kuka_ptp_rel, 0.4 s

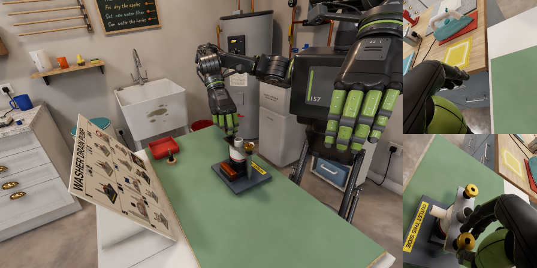R joints 132 69 -120 118 113 -54 -12, 418 -221 161, 1 1 -100, 58 81 2, 18, tips 16 31 124, 24 65 126, 6 64 125, -9 40 62, -21 39 56. L joints 101 24 -59 89 65 -108 55, 526 94 305, 0 0 -100, -100 0 0, 96, tips 15 12 123, 21 -106 124, 4 -106 125, -13 -107 122, -28 -104 102. Torso joints 403. Base. Camera 911 131 496, -62 -61 -49, -64 76 -12

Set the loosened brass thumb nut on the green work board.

R: PTP_REL {A1 -18.51, A2 -9.39, A3 17.07, A4 -18.84, A5 19.35, A6 -23.63, A7 -50.39}
R: GRIP(3.3)
R: SET_ring({ring_x -0.4, ring_y -0.1, ring_z -3.1})
R: SET_little({little_x -0.5, little_y 0.3, little_z -2.4})
L: PTP_REL {A1 -0.02, A2 0.01, A3 0.00, A4 0.06, A5 -0.01, A6 -0.01, A7 0.04}
